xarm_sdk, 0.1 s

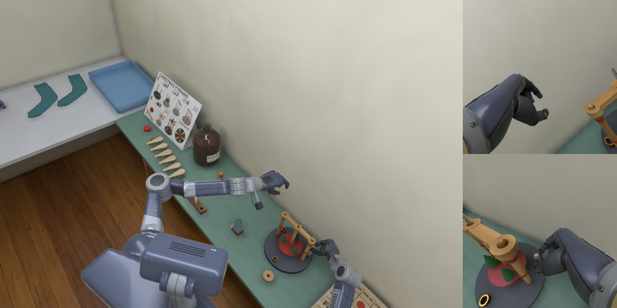R 609 -204 107, 1 64 -77, 100 -2 0, 2, tips 15 34 124, 16 58 126, 6 45 62, -10 43 56, -22 42 51. L 670 21 266, 49 -30 -82, -70 43 -58, 15, tips 15 -26 124, 15 -68 125, 7 -43 74, -10 -40 66, -21 -39 59. Base. Camera -125 -198 1304, 58 36 -73, 58 -81 6
right.set_servo_cartesian([609.2, -204.3, 106.9, -179.9, -39.9, 88.7])
right.set_gripper_position(21)
right.move_thumb(15.3, 34.0, 124.4)
right.move_index(15.7, 57.8, 126.3)
right.move_middle(6.3, 45.0, 62.3)
right.move_ring(-10.3, 42.6, 56.1)
right.move_little(-21.9, 41.5, 51.1)
left.set_servo_cartesian([670.4, 21.5, 265.7, -144.8, 0.2, -121.3])
left.set_gripper_position(133)
left.move_thumb(15.0, -25.7, 124.2)
left.move_index(15.3, -68.2, 125.3)
left.move_middle(6.7, -43.2, 73.8)
left.move_ring(-9.9, -40.3, 65.6)
left.move_little(-21.3, -38.8, 59.3)
base.move(0.0, 0.0, 0.0)

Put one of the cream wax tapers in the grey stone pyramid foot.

right.set_servo_cartesian([609.8, -203.1, 102.9, -182.4, -39.2, 90.3])
right.set_gripper_position(0)
right.move_thumb(16.3, 45.1, 120.8)
right.move_index(17.5, 46.3, 122.4)
right.move_middle(6.3, 44.9, 62.1)
right.move_ring(-10.4, 42.9, 56.0)
right.move_little(-21.2, 41.0, 51.7)
left.set_servo_cartesian([670.4, 21.3, 265.8, -144.8, 0.2, -121.3])
left.set_gripper_position(136)
left.move_thumb(15.1, -24.9, 124.8)
left.move_index(14.7, -67.7, 125.8)
left.move_middle(6.6, -43.3, 73.2)
left.move_ring(-10.0, -40.4, 65.8)
left.move_little(-21.0, -39.0, 58.5)
base.move(-0.2, 0.0, 0.0)
